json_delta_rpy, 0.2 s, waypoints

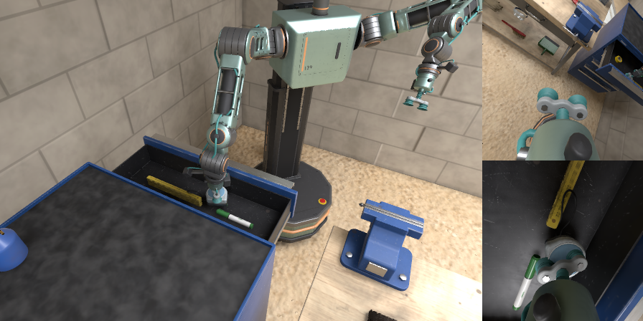R 483 -543 49, -22 2 -98, -97 9 22, 0. L 524 131 300, 44 -46 -77, -49 -84 23, 40. Camera 1188 -669 824, -72 22 -66, 29 96 0

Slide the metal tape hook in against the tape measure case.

{"right": {"position": {"x": 0.6, "y": 1.2, "z": -11.1}, "rotation": {"roll": -0.1, "pitch": -0.6, "yaw": 0.0}}, "left": {"position": {"x": -0.3, "y": 0.4, "z": 0.1}, "rotation": {"roll": -0.4, "pitch": 0.5, "yaw": -0.5}}}
